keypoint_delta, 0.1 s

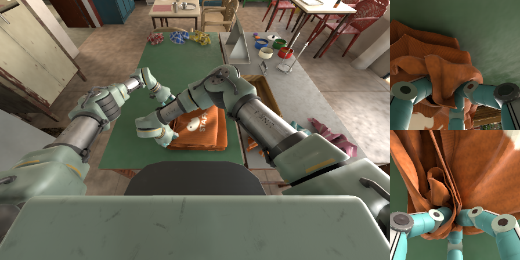R -127 601 321, 14 94 31, 62 16 -77, 5, tips 0 -12 144, 7 5 142, -9 5 143. L -119 600 546, 53 85 0, -22 13 97, 1, tips 0 8 142, 11 -3 143, -6 -1 141. Base. Head 0 58. Camera 1475, 0 85 53, 100 0 0

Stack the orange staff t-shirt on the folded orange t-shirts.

R500501500489496514511502486t500525483i474483476m529484475 L500500500495503520505497479t500480486i470515475m526513477 B500500500 E499499
